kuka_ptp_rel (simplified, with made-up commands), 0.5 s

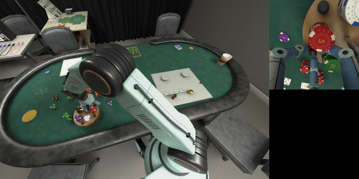R joints -39 38 90 -16 45 -12, 429 333 853, 7 -6 -100, 48 88 -1, 26, tips 0 -22 146, 17 10 145, -19 11 146. Torso joints 241. Base. Camera 39 179 1477, 51 -25 -83, -44 -90 0

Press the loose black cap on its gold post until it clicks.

PTP_REL {A1 2.14, A2 -1.42, A3 -1.85, A4 7.71, A5 3.58, A6 -8.15}
GRIP(28.2)
SET_thumb({thumb_x 0.0, thumb_y 0.2, thumb_z 1.0})
SET_index({index_x 1.0, index_y 0.8, index_z 1.0})
